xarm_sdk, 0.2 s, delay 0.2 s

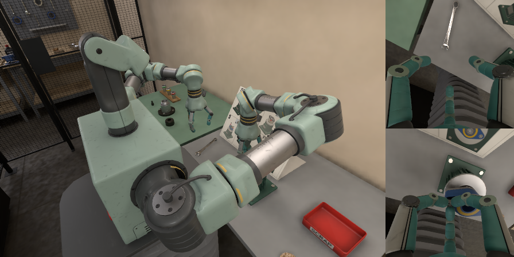R 453 47 163, 0 0 -100, -17 -98 0, 8, tips 0 -12 132, 11 5 132, -10 7 132. L 382 304 199, 0 0 -100, 89 -45 0, 81, tips 0 49 147, 42 -24 147, -42 -24 147. Base. Camera -18 -445 758, 36 74 -57, 86 -50 -10
right.set_servo_cartesian([453.3, 47.1, 163.5, 179.9, 0.0, -9.9])
right.set_gripper_position(47)
right.move_thumb(0.0, -11.8, 132.0)
right.move_index(10.8, 5.4, 132.2)
right.move_middle(-9.7, 6.7, 131.6)
left.set_servo_cartesian([382.0, 303.6, 199.0, 179.9, 0.0, 63.1])
left.set_gripper_position(484)
left.move_thumb(0.0, 48.9, 147.1)
left.move_index(41.9, -24.1, 146.9)
left.move_middle(-41.6, -24.0, 147.0)
base.move(0.0, 0.0, 0.0)

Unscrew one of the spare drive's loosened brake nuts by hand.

right.set_servo_cartesian([453.6, 47.3, 163.1, 179.8, -0.1, 53.8])
right.set_gripper_position(0)
right.move_thumb(0.0, -5.5, 128.2)
right.move_index(1.0, 0.3, 125.3)
right.move_middle(-1.9, 1.1, 126.1)
left.set_servo_cartesian([382.1, 303.8, 199.0, 180.0, 0.0, 63.1])
left.set_gripper_position(487)
left.move_thumb(0.0, 49.1, 147.1)
left.move_index(42.3, -24.3, 147.0)
left.move_middle(-41.9, -24.2, 147.0)
base.move(-0.2, 0.0, 0.0)
